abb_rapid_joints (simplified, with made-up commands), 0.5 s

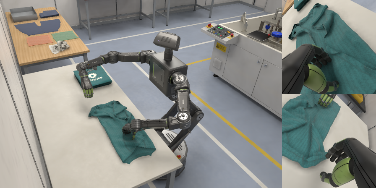R joints 88 32 -83 49 -60 81 105, 595 -199 137, 1 -1 -100, 0 100 -1, 35, tips 15 22 124, 21 72 125, 4 71 125, -13 72 121, -27 75 109. L joints 63 59 -74 92 111 -66 -69, 448 242 19, 1 -1 -100, 0 100 -1, 50, tips 15 -15 125, 21 -80 125, 4 -80 126, -13 -80 121, -27 -82 109. Torso joints 374. Base. Camera 991 1369 1274, -39 -71 -58, -88 47 2
T_ROB_R: MoveAbsJ [87.5,32.0,-83.3,49.5,-60.2,81.2,105.2], v10, fine, tool0;
T_ROB_R: g_MoveTo 35.0;
T_ROB_R: Set_thumb [15.2,21.8,124.5];
T_ROB_R: Set_index [21.0,72.2,125.1];
T_ROB_R: Set_middle [3.7,71.5,125.1];
T_ROB_R: Set_ring [-12.9,72.4,121.4];
T_ROB_R: Set_little [-27.5,74.8,109.4];
T_ROB_L: MoveAbsJ [62.9,59.1,-73.8,91.5,110.8,-65.6,-68.7], v10, fine, tool0;
T_ROB_L: g_MoveTo 49.7;
T_ROB_L: Set_thumb [14.6,-15.0,124.9];
T_ROB_L: Set_index [20.5,-79.7,125.3];
T_ROB_L: Set_middle [4.0,-79.8,125.6];
T_ROB_L: Set_ring [-12.7,-79.8,121.4];
T_ROB_L: Set_little [-27.2,-81.6,108.9];
Set_torso [373.6];
Set_base [0.0,0.0,0.0];

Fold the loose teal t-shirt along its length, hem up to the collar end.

T_ROB_R: MoveAbsJ [87.3,32.3,-83.1,48.7,-59.9,81.6,104.3], v150, fine, tool0;
T_ROB_R: Set_thumb [15.2,21.9,124.5];
T_ROB_R: Set_index [21.0,72.1,124.7];
T_ROB_R: Set_ring [-13.0,72.4,121.4];
T_ROB_R: Set_little [-28.1,74.7,109.2];
T_ROB_L: MoveAbsJ [63.0,58.5,-74.2,91.3,110.2,-65.7,-68.0], v150, fine, tool0;
T_ROB_L: g_MoveTo 51.8;
T_ROB_L: Set_thumb [15.0,-12.4,124.5];
T_ROB_L: Set_index [21.5,-78.7,126.1];
T_ROB_L: Set_middle [3.9,-79.5,125.8];
T_ROB_L: Set_ring [-13.1,-79.4,121.7];
T_ROB_L: Set_little [-27.5,-82.3,109.1];
Set_base [0.0,62.0,0.0];
